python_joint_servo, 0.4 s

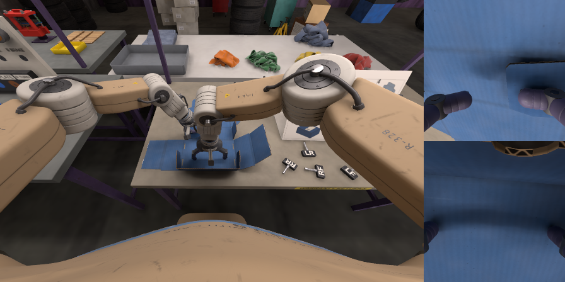R joints 93 -17 -116 68 -64 7 86, 379 11 17, 6 1 -100, -4 100 1, 111, tips 0 -65 145, 0 62 146. L joints 83 9 -102 65 -49 -1 53, 514 47 25, 24 -36 -90, 9 93 -35, 41, tips 0 30 130, 0 -28 130. Torso joints 491. Base. Head 0 55. Camera 93 2 550, 57 0 -82, 0 -100 0
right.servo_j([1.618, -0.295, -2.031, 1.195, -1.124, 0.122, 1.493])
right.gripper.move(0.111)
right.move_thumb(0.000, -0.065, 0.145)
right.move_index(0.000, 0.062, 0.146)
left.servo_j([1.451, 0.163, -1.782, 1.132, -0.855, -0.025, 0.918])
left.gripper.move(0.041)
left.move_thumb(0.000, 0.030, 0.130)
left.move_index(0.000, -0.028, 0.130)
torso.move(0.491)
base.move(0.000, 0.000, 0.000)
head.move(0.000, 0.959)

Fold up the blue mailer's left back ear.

right.servo_j([1.598, -0.291, -2.044, 1.192, -1.105, 0.108, 1.485])
right.gripper.move(0.095)
right.move_thumb(0.000, -0.062, 0.146)
right.move_index(0.000, 0.061, 0.147)
left.servo_j([1.489, 0.200, -1.762, 1.192, -0.906, -0.035, 0.945])
left.gripper.move(0.040)
left.move_thumb(0.000, 0.028, 0.130)
left.move_index(0.000, -0.028, 0.131)
